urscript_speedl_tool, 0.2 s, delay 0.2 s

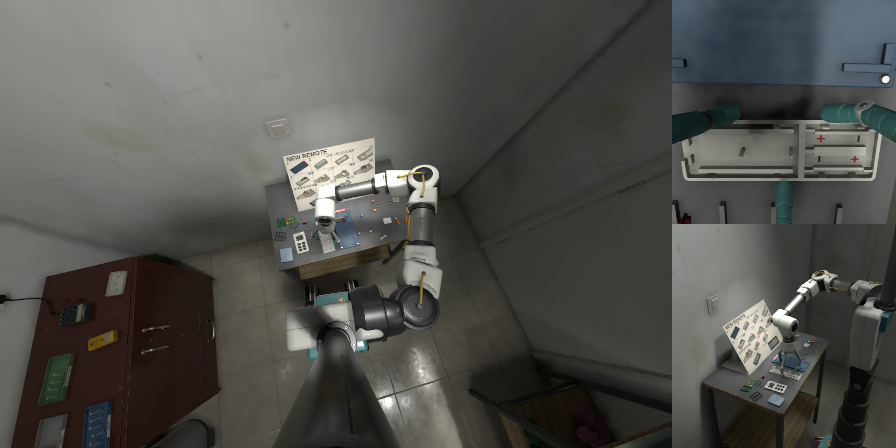R -45 1062 346, 0 100 0, -25 0 -97, 77, tips 0 -48 199, 38 19 199, -38 22 200. Base. Camera 1073, 0 93 36, 100 0 0

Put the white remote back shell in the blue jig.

speedl(in_tool([-0.002, 0.000, -0.063, 0.00, 0.00, 0.00]), a=5)
rq_move(166)
set_thumb([0.000, 0.000, 0.000])
set_index([0.000, 0.000, 0.000])
set_middle([0.000, 0.000, 0.000])
set_base([0.000, 0.000, 0.00])
